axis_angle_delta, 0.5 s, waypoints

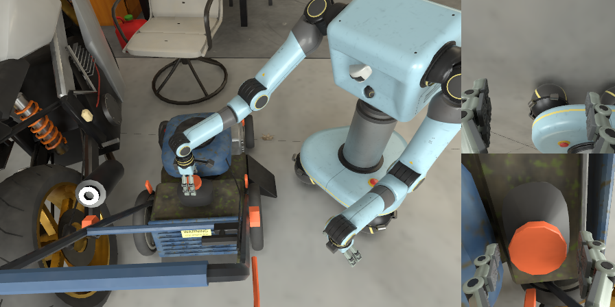R 705 -294 385, 0 1 -100, 66 75 1, 89. L 442 241 338, -28 0 -96, 0 -100 0, 104. Camera 929 405 1378, -33 -55 -76, -80 60 -9

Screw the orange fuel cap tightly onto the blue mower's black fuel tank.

right position: -1.0 0.1 7.2; rotation: -0.20 0.26 -0.94 1.6
left position: 0.0 0.0 0.0
